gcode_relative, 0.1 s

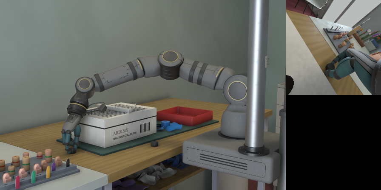R 451 417 13, 0 0 -100, -23 97 0, 11, tips 13 22 104, 13 55 105, 5 37 53. Base. Camera -517 1225 385, 63 -76 -15, -77 -63 -1

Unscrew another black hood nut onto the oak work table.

G91 G1 X0.5 Y0.0 Z-0.1 A0.0 B0.0 C-0.2 S0.0
M100 (thumb) 0.0 -5.6 1.5
M100 (index) -0.5 5.0 1.5
